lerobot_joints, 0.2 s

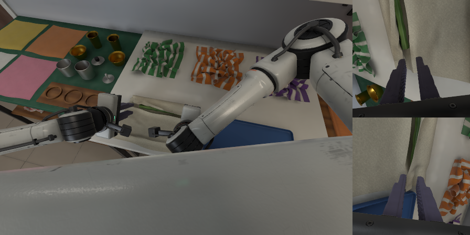R joints 80 11 -120 123 -144 101 51, 389 -86 830, 62 -20 -76, 71 -25 65, 20. L joints 53 54 -89 128 17 -63 -21, 455 144 829, 62 -20 -76, -71 26 -65, 20. Torso joints 377. Base. Head -6 62. Camera 134 -7 1327, 47 -5 -88, -10 -99 0
{"right_j1.pos": 79.8, "right_j2.pos": 11.3, "right_j3.pos": -120.1, "right_j4.pos": 123.2, "right_j5.pos": -144.0, "right_j6.pos": 101.2, "right_j7.pos": 50.9, "right_grip.pos": 16, "left_j1.pos": 53.2, "left_j2.pos": 53.5, "left_j3.pos": -88.7, "left_j4.pos": 127.6, "left_j5.pos": 16.8, "left_j6.pos": -63.3, "left_j7.pos": -21.0, "left_grip.pos": 15, "t1.pos": 376.9, "forward.pos": 0.0, "left.pos": 0.0, "turn_left.pos": 0.0, "pan.pos": -5.9, "tilt.pos": 62.0}

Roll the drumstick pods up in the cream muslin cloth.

{"right_j1.pos": 79.8, "right_j2.pos": 11.3, "right_j3.pos": -119.4, "right_j4.pos": 123.8, "right_j5.pos": -143.2, "right_j6.pos": 101.5, "right_j7.pos": 51.0, "right_grip.pos": 16, "left_j1.pos": 53.6, "left_j2.pos": 53.9, "left_j3.pos": -88.6, "left_j4.pos": 128.3, "left_j5.pos": 18.1, "left_j6.pos": -63.9, "left_j7.pos": -21.5, "left_grip.pos": 15, "t1.pos": 376.9, "forward.pos": -0.1, "left.pos": 0.0, "turn_left.pos": 0.0, "pan.pos": -5.9, "tilt.pos": 61.9}
